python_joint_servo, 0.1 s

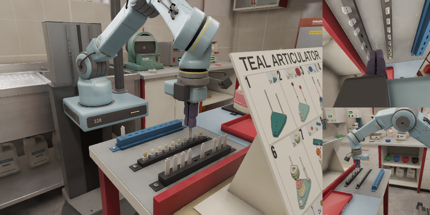R joints -18 50 -35 75 8 75 49, 675 -8 96, 0 0 -100, -100 1 0, 2. Torso joints 531. Base. Camera 997 -347 283, -75 58 -32, 61 79 1
arm.servo_j([-0.310, 0.870, -0.609, 1.309, 0.138, 1.317, 0.856])
arm.gripper.move(0.002)
torso.move(0.531)
base.move(0.000, 0.000, 0.000)

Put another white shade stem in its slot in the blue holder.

arm.servo_j([-0.316, 0.777, -0.619, 1.505, 0.164, 1.200, 0.818])
arm.gripper.move(0.000)
